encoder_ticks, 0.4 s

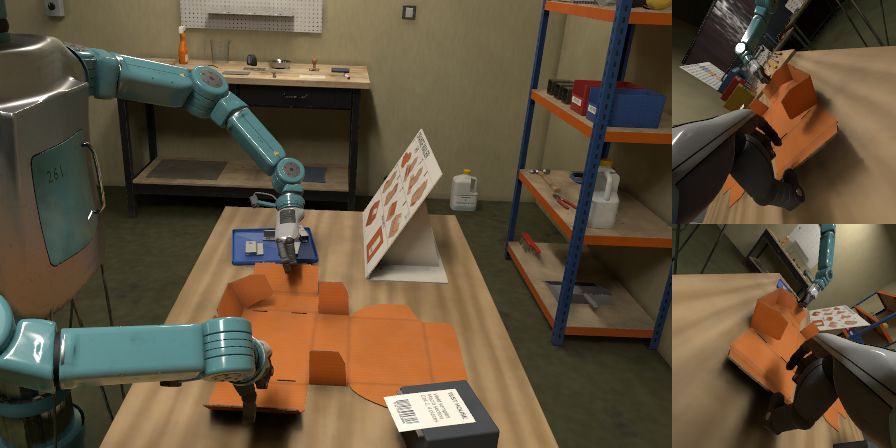R joints 39 42 -44 77 96 -62 -80, 483 -224 46, 13 14 -98, 9 98 15, 26, tips 16 19 106, 16 76 108, 6 44 74. L joints 81 45 -117 73 -23 38 71, 491 218 44, 13 -16 -98, -6 98 -16, 26, tips 16 -19 106, 16 -76 108, 6 -44 74. Torso joints 358. Base. Camera 596 -995 657, 0 93 -38, 100 2 4
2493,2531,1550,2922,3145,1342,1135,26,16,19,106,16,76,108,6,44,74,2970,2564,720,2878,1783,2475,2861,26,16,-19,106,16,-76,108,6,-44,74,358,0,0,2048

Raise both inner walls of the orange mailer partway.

2478,2509,1564,2947,3172,1356,1136,21,17,23,104,16,76,108,6,44,74,2952,2559,758,2902,1813,2477,2847,22,17,-22,104,16,-76,108,6,-44,74,357,0,0,2048
